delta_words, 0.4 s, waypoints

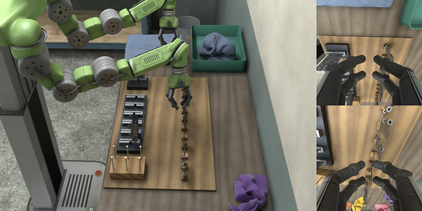R 74 1183 1291, 3 97 -26, 99 1 16, 14, tips 18 -15 147, 18 15 147, -18 15 147, -18 -15 147. L 34 1151 1708, -1 97 -25, 100 0 -4, 14, tips 18 15 146, 18 -15 146, -18 -14 146, -18 14 146. Base. Camera 1369, -1 68 74, 100 2 0

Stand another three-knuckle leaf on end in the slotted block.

R right 27 down 1 away 4 cw 12 tipright 1 open 1t500501500i500500500m500499500r500501500 L up 1 tipaway 0 open 1i500500500m500500500r500500500 B500500500
